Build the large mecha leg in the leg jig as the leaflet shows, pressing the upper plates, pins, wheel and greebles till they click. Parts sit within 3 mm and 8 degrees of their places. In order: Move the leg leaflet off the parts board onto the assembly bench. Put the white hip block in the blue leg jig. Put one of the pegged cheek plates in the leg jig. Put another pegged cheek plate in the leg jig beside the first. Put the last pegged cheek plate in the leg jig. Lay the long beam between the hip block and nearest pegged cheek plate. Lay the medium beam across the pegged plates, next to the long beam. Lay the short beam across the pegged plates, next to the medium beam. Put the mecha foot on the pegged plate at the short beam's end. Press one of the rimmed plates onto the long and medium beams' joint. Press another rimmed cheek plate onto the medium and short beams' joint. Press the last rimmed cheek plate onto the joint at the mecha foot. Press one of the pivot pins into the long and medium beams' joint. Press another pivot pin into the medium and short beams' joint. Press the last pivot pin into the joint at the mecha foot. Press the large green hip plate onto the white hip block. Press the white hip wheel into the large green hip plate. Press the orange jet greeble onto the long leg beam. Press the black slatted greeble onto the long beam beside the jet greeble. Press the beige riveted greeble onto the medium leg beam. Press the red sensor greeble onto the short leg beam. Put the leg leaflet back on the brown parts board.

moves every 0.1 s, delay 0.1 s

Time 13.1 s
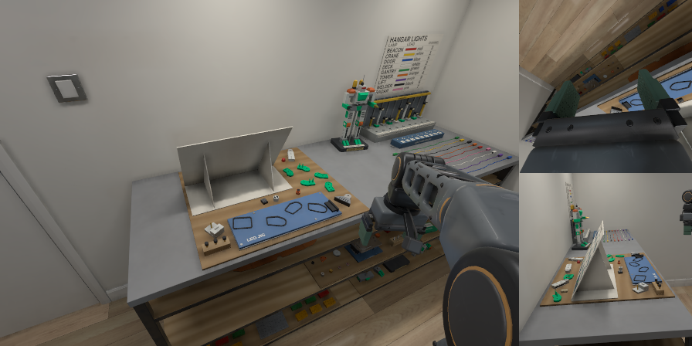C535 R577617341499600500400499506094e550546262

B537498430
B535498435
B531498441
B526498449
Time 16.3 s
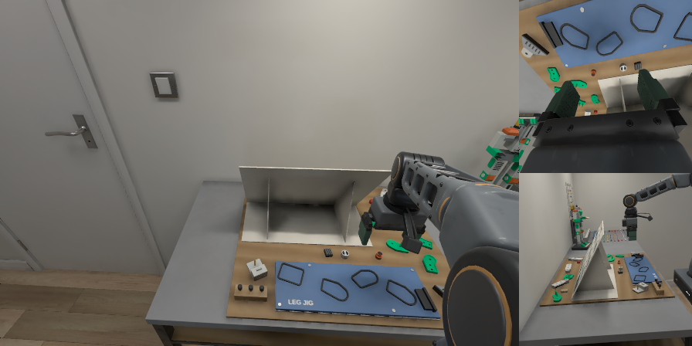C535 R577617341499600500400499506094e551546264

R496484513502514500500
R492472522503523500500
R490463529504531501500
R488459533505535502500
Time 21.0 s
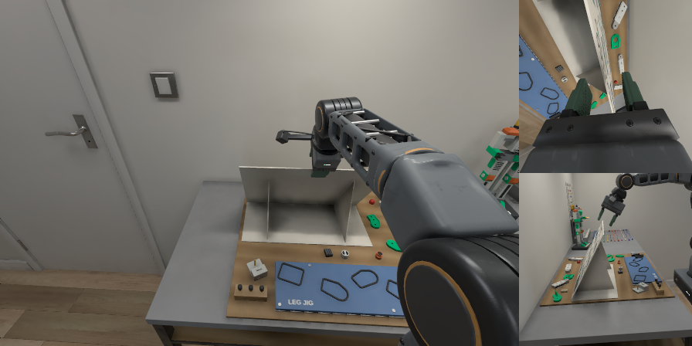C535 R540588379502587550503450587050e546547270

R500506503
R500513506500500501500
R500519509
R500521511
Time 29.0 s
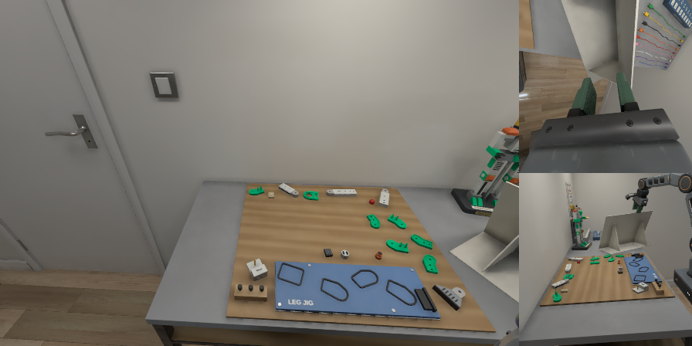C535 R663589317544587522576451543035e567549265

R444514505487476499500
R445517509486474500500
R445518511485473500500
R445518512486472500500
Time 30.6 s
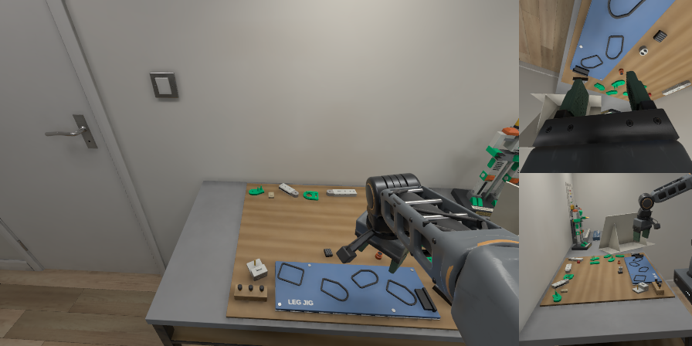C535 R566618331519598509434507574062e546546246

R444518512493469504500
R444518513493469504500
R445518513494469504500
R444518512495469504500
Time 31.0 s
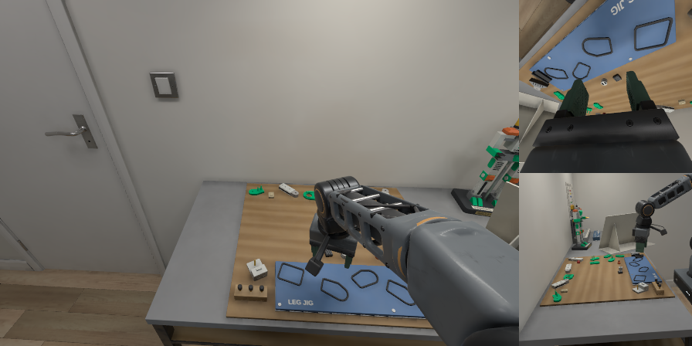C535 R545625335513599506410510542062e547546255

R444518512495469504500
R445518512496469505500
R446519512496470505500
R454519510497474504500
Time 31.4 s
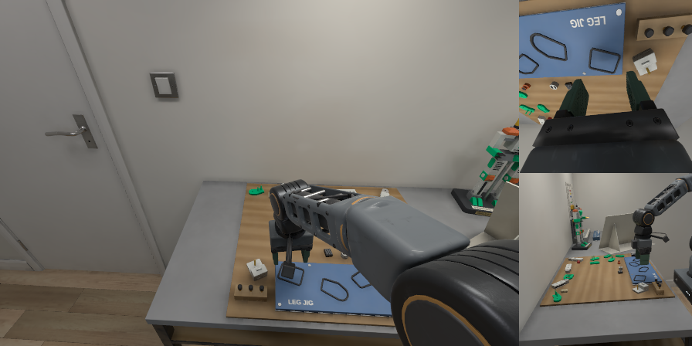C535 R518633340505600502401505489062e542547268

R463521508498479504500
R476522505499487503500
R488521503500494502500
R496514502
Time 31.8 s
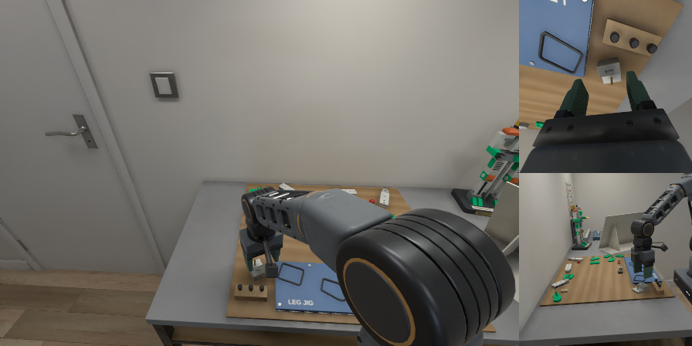C535 R503642343501600499408500460062e535550278

R499507501
hold
R500501500
hold
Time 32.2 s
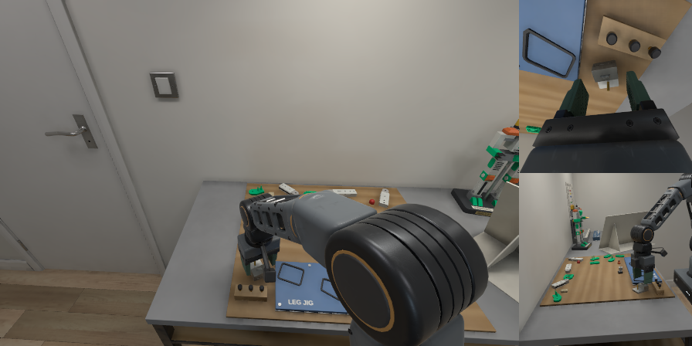C535 R502646343500600499409499458062e534551280

hold
hold
R499509500500499500495
R499517500
R500521501
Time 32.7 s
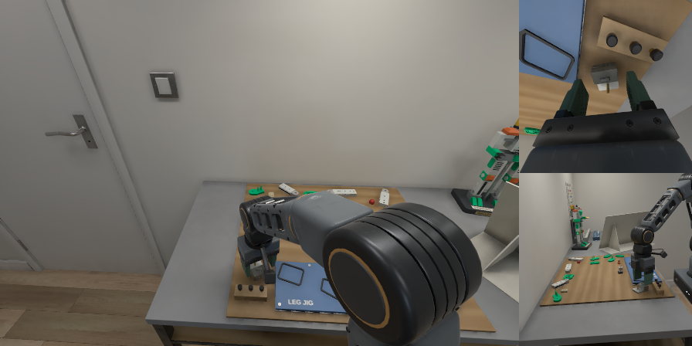C535 R501649343500600499409499457062e534552281

R500519500
R500512500
hold
hold
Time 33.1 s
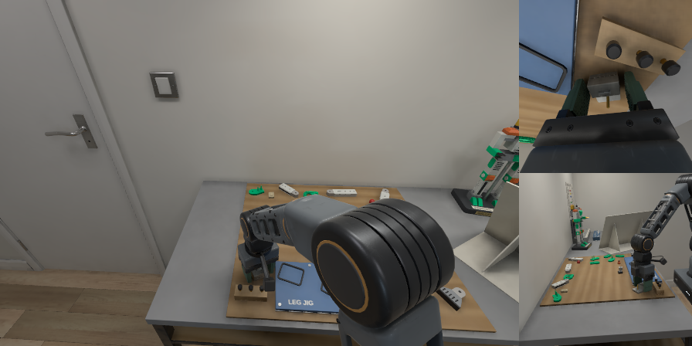C535 R501656344500600499410499457057e532553285

R500499500500500500460
R500500500500500500460
R500500500500500500460
R500500500500500500490
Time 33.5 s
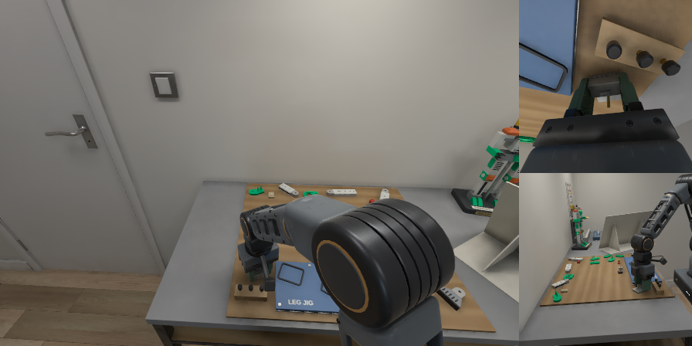C535 R501655344500600499410499457041e532553285

R500500500500500500490
R500500500500500500490
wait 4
R500490500
R501479500500502500500
R504474499500513500500
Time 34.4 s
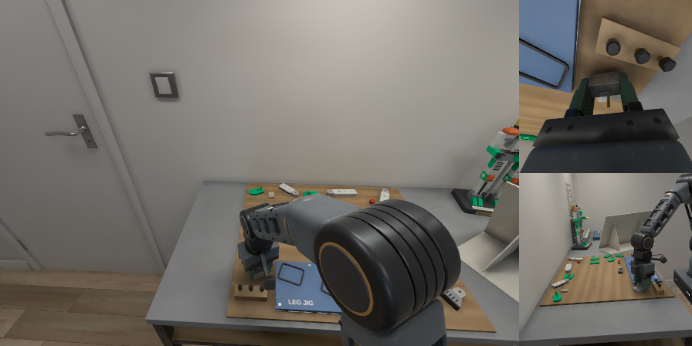C535 R501652344500600499409499458041e532553284

R508475499500525500500
R510485499500533500500
R511495499500537500500
R511501500500538500500
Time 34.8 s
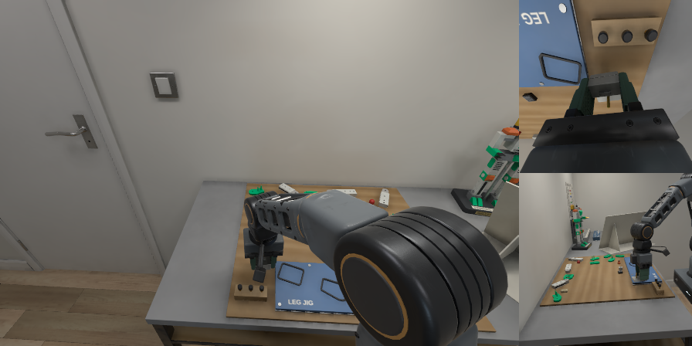C535 R505644343500600500400500497041e535550278

R512501500500539500500
R512501499500539500500
R512500499500539500500
R512500499500539500500
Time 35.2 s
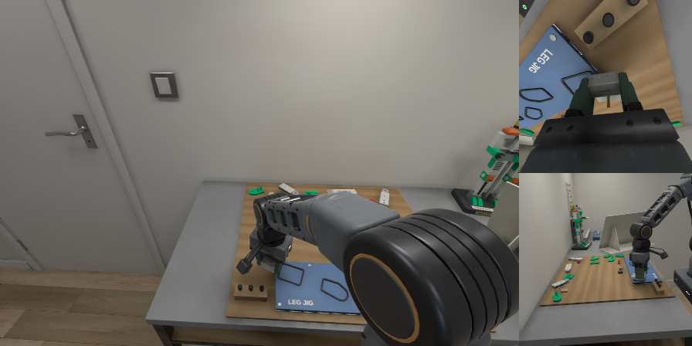C535 R510645343500600500415500553041e537550277

R511501499500539500500
R511501499500539500500
R512501499500538500500
R511500499500538500500
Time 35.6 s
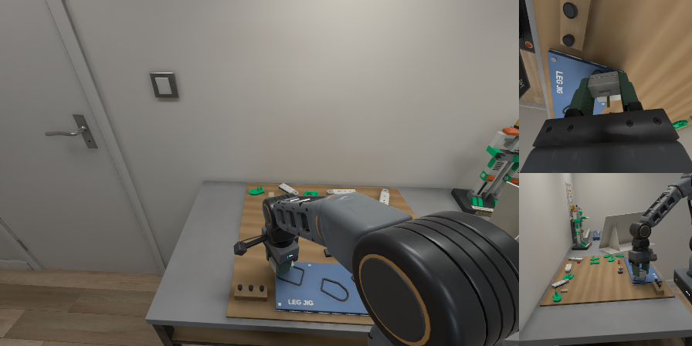C535 R515645343500600500460500592041e539549276

R511500500500538500500
R510501500500534500500
R508503499500529500500
R507506499500523500500
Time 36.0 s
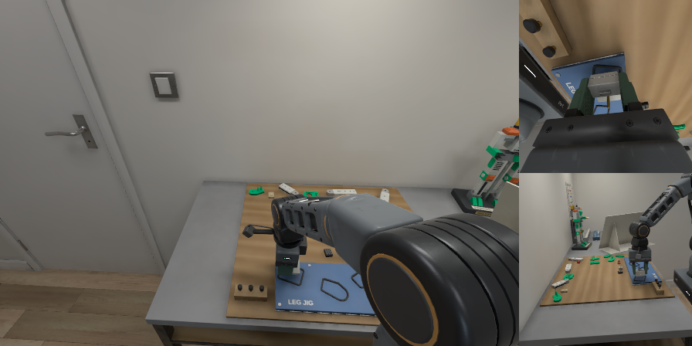C535 R519645343500600500513500599041e540549275

R505509500500517500500
R503509500500510500500
R501506500
hold
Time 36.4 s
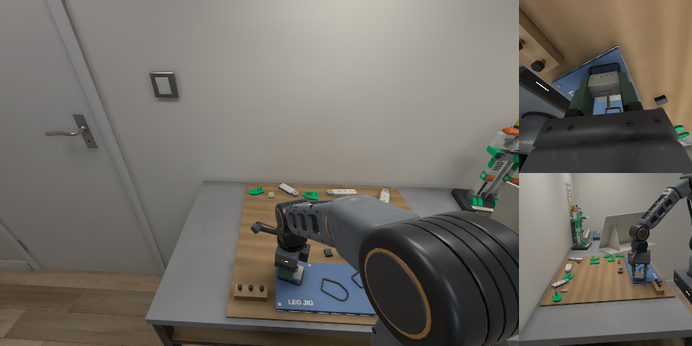C535 R521649342500600500535501594041e541549277

hold
hold
R500500500
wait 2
R499504500
R498507500
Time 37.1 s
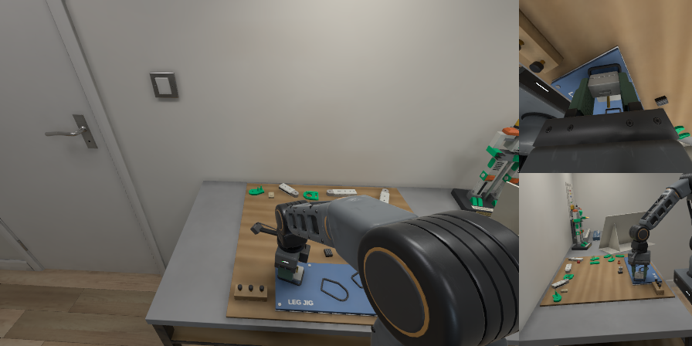C535 R521649342500600500534500594041e540549277

R499507501501501500500
R500505500
R500503500500500500500
hold
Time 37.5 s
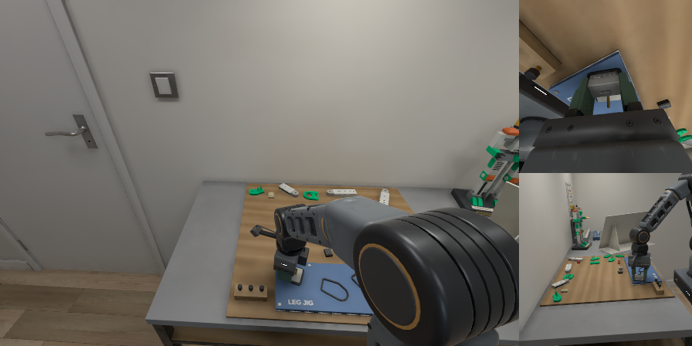C535 R521652343500600500535500594041e540550279

hold
R500501500500500501513
hold
hold
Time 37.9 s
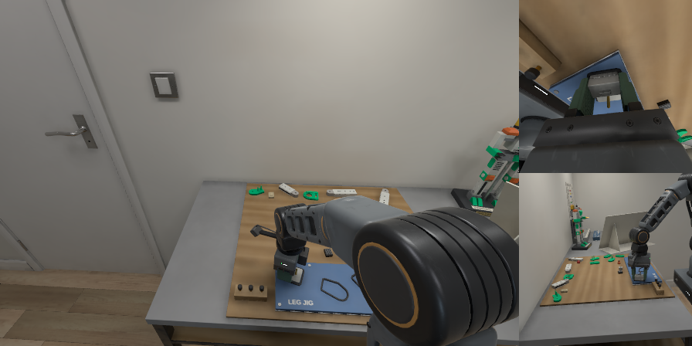C535 R521652343499600500535501594041e540550279

hold
hold
hold
hold
hold
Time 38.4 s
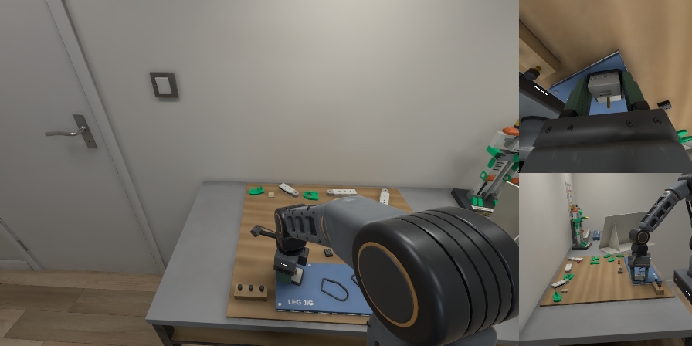C535 R521652343499600500535501594054e540550279

hold
hold
R500490500
R503480501500500500476
R516474504500499499500
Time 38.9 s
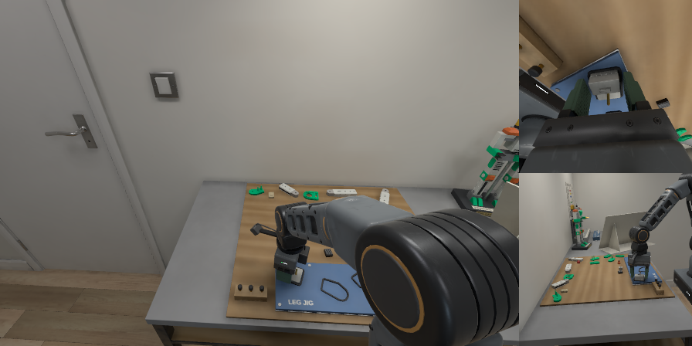C535 R521649343499600500535500594054e540550278

R531474508
R545483511500499500500
R553494512500498500500
R556500514
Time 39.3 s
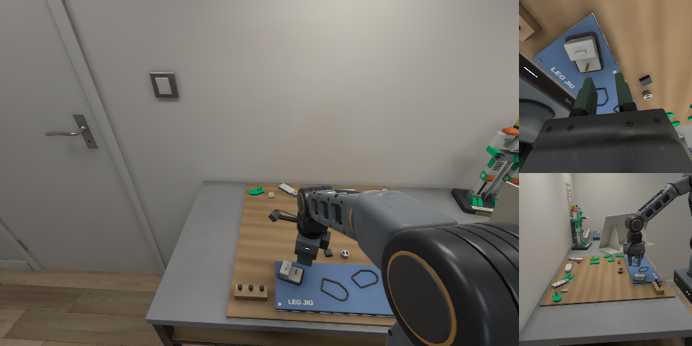C535 R536640347499600500533500594030e544548274

R556502513500498499500
R556502514500498499500
R557502514500498500500
R556502514500498500500
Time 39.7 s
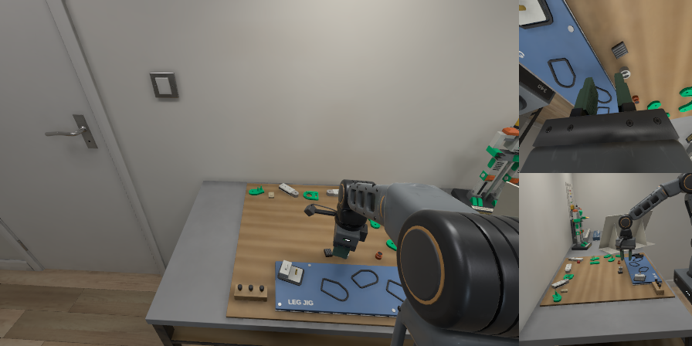C535 R558641352499600500531500595030e550550279

R556501513500498499500
R557501514
R557502514500498499500
R557502514
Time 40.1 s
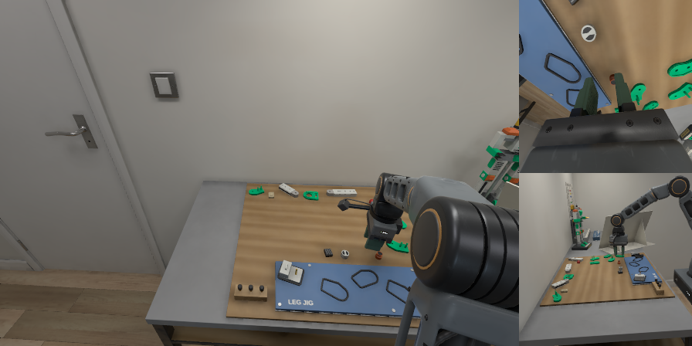C535 R585641360499600500528500596030e558554287

R554502513500498499500
R548504512
R541507510
R529511507500499499500
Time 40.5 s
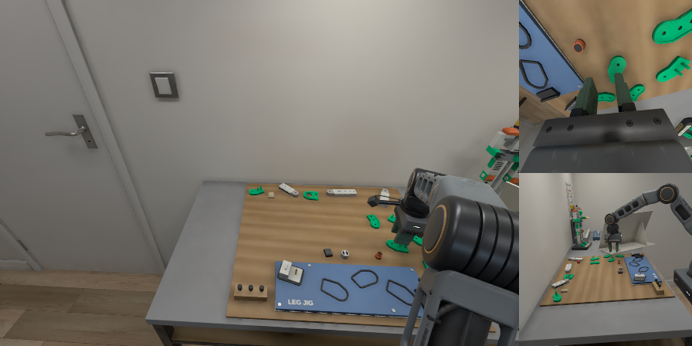C535 R607642365499600500526500597030e569561295

R517515505
R507512503
R502507501500500500500
R500503500
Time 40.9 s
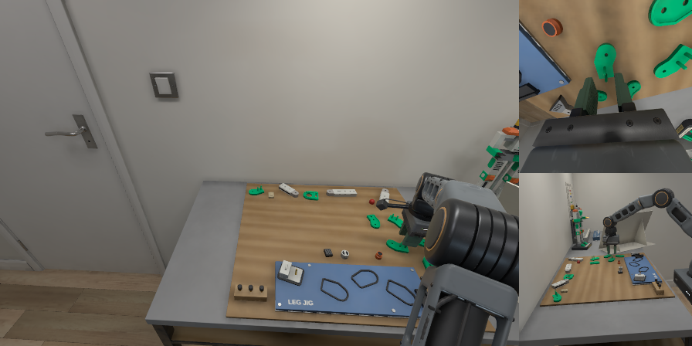C535 R614647367499600500525500597030e574566299

hold
hold
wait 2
R500506500500500500495
R499513501
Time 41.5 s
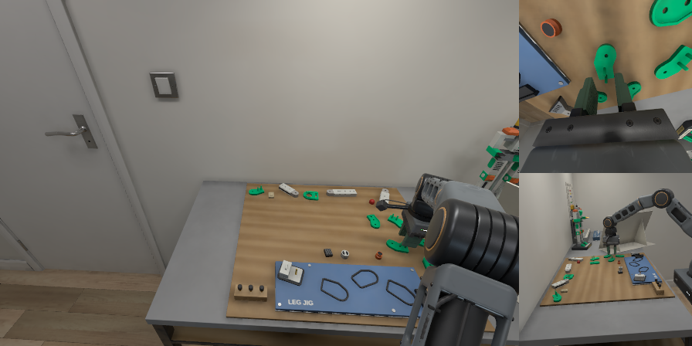C535 R614648367499600500525500597030e574566300

R499517501
R499516500
R500510500
hold
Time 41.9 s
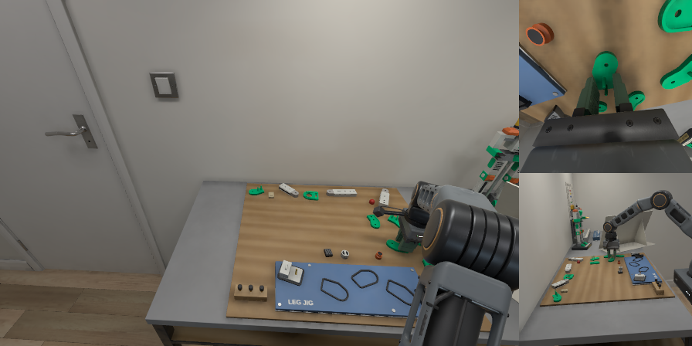C535 R614655367499600500525500597025e575568301

hold
R500500500500500500475
hold
hold
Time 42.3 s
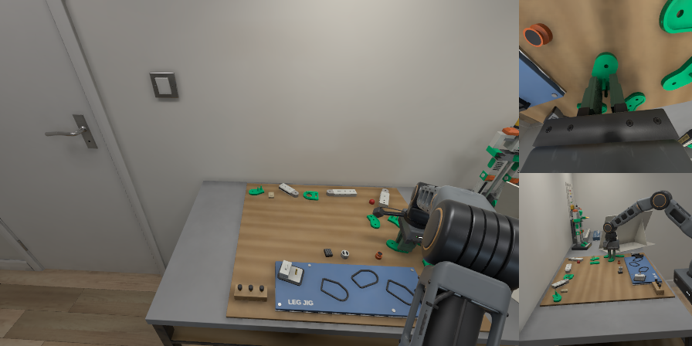C535 R614655367499600500525500597011e576569301

hold
hold
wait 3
R500490500
R498481499500498500500
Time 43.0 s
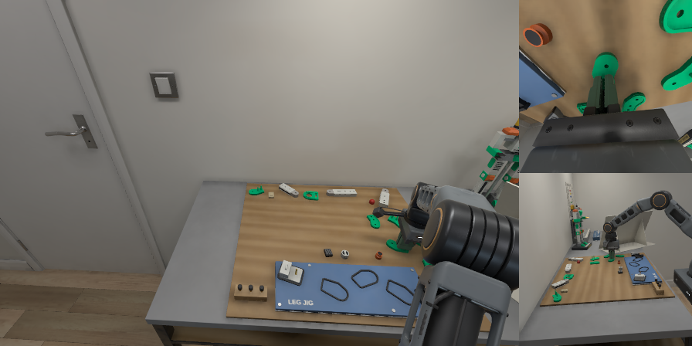C535 R614655367499600500525500597004e576569302

R491476495500488500500
R482477491500477500500
R476486488499469500500
R473496487499464500500
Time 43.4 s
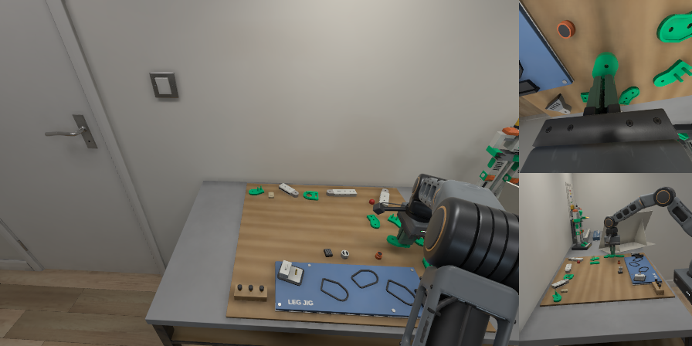C535 R611647366500600500512500599004e572563297

R472500487499464500500
R472500486500464501500
R473500486500463501500
R473501486500463500500
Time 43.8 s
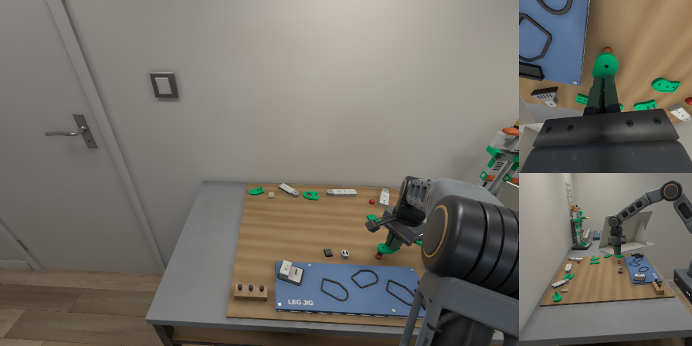C535 R598645359500600500454500589004e565557291

R472501486499464500500
R473500486499464500500
R473500486500463501500
R472500486500464501500
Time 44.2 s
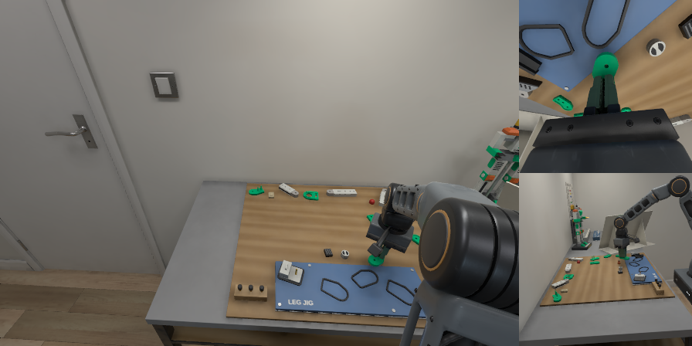C535 R586645353500600499413500550004e559553285

R472500486499464500500
R472501486499463500500
R473501486500463501500
R473500487500464501500
